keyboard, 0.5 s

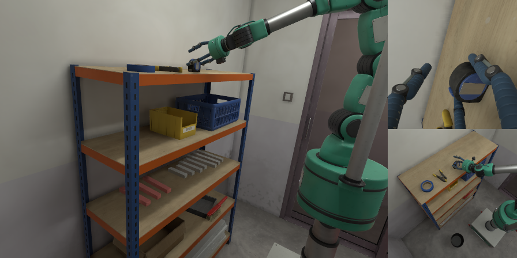R -7 -9 1230, -73 37 57, 68 46 57, 80. Camera 751, 2 29 96, 100 -7 0

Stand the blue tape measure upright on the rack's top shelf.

> d2 r1 s1 z28
